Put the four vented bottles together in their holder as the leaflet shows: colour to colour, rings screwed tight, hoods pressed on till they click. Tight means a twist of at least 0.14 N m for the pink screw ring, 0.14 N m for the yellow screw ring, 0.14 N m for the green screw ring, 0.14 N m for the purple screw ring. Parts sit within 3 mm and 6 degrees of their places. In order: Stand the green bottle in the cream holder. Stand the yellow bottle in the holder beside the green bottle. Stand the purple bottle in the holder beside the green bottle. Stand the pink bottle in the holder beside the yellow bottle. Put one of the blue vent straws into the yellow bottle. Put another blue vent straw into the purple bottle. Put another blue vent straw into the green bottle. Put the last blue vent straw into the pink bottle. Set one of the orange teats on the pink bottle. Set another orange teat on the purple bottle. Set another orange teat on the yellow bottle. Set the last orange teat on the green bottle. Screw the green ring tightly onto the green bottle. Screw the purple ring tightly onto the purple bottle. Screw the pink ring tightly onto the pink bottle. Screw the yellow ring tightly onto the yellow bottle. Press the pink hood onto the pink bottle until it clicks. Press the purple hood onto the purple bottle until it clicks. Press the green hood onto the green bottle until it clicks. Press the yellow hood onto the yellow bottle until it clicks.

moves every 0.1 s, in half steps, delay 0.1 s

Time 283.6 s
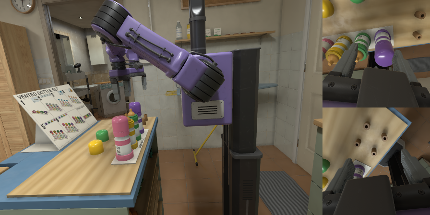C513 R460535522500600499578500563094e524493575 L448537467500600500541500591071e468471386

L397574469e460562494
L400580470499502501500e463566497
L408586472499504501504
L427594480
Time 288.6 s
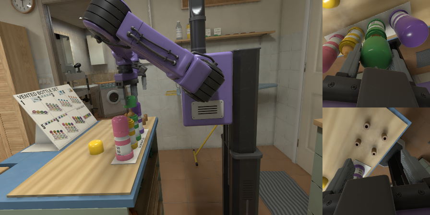C513 R460535522500600499578500563094e524493575 L460539450500600500558500582057e469471368

L499518499
L500534500
L500546500
L500546500e484520504
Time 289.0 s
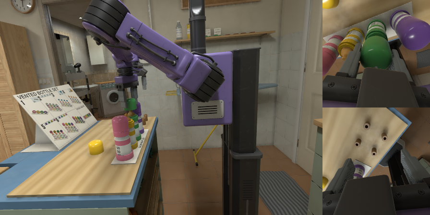C513 R460535521500600499578500563094e524493575 L460544450500600500558500582057e468473369

L501536499e487518501
L500528500e490516501
L501526499e491512503
L500524500
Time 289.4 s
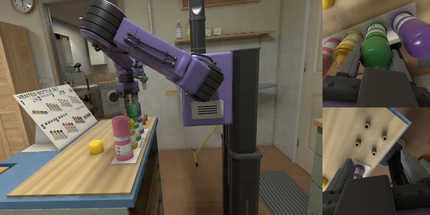C513 R460536521500600499578500563094e524493575 L460550450500600500558500582057e467475369

L500520500
L500522500
hold
L499512499
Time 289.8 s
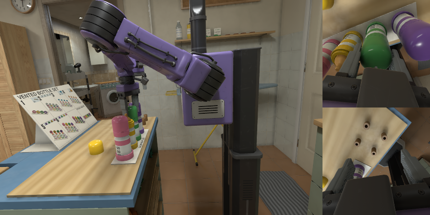C513 R460535521500600500578500563094e524493575 L460551450499600500558500582057e466476369

L499500499
L499488499
L500476500
L501474499
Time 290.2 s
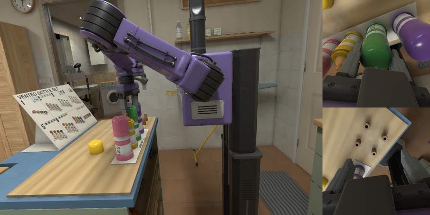C513 R460536522500600499578500563094e524493575 L460550450500600500558500582057e466475369

hold
hold
hold
hold
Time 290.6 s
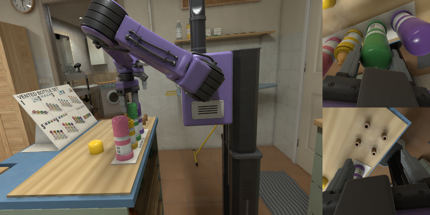C513 R460535521500600499578500563094e524493575 L460547450500600500558500582057e467474369

L500506500
L501514501e493512501
L500520500
L500520500500500500514
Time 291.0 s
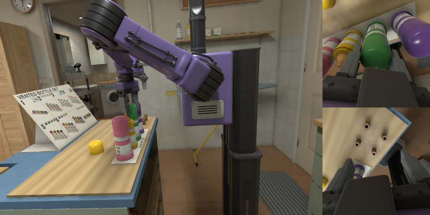C513 R460535522500600499578500563094e524493575 L460549450500600500558500582057e467474369

L499514499500500500511
hold
hold
L500498500
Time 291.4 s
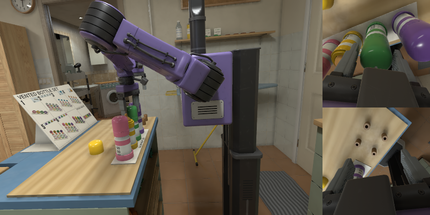C513 R460535522500600499578500563094e524493575 L460551450500600500558500582068e466476369

L500486500
L500468500
L499436499e517476492
L493412496e524470487
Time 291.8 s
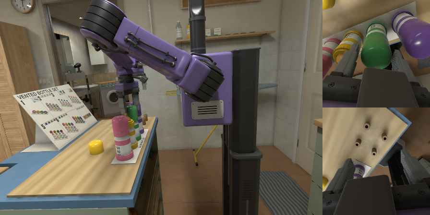C513 R460536522500600499578500563094e524493575 L460548450500600500558500582068e467475369

L482404487e526472483
L468418479e523480480
L449458468e509500475
L434500458500498500504e495520472
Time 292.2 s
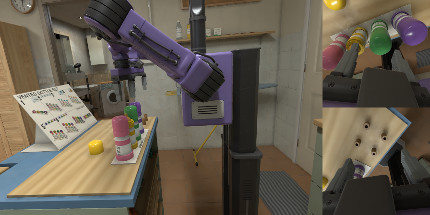C513 R460535522500600499578500563094e524493575 L456533448500600500558500582068e471470366

L418538446e485538467
L407556440499496501500e482546465
L403564436e480552466
L404568437499496501500e479554470
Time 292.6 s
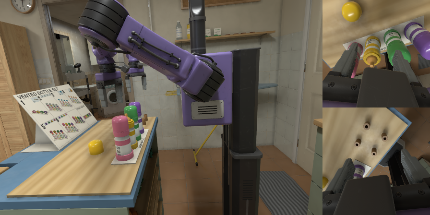C513 R460535521500600499578500563094e524493575 L442538439500600500557500582072e469475360

L413578443e480556474
L424592451e479558481
L447604466e480556489
L468606479e480554494
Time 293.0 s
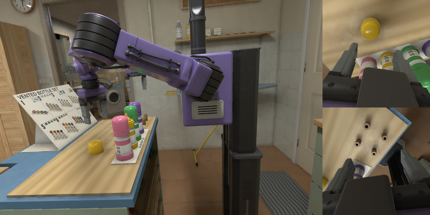C513 R460535521500600499578500563094e524493575 L427553429500600500556500583072e465485356

L486588491e484544498
L494562497
L499532499501498501500
hold
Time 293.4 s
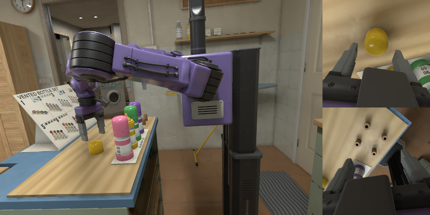C513 R460535521500600499578500563094e524493575 L424567427500600500555500583072e462493355

L500502500
hold
hold
L501510501
L501522501
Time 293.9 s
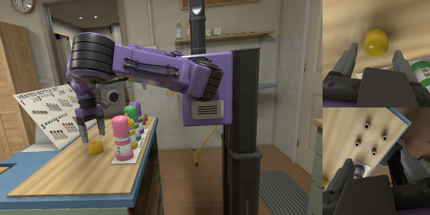C513 R460535522500600499578500563094e524493575 L424568427500600500555500584072e462494355

L501544501
L500556500
L500554500
L500540500e493524501
